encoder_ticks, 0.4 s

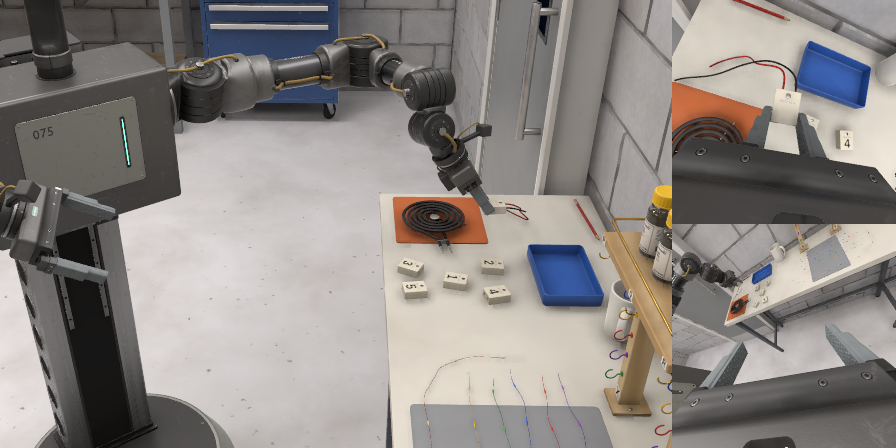R joints 85 48 -52 141 -59 -1 -41, 423 -82 300, 28 82 -50, 83 -47 -31, 110. L joints 71 87 -67 101 -79 -33 -21, 444 707 114, 35 47 -81, 85 -52 6, 35. Torso joints 708. Camera 1443 -380 952, -69 49 -52, 58 82 0
3012,2594,1459,3653,1373,2040,1578,110,2859,3039,1286,3192,1152,1675,1805,35,708

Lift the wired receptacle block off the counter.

3033,2505,1448,3544,1368,2098,1468,96,2874,3108,1320,3335,1211,1766,1684,25,708
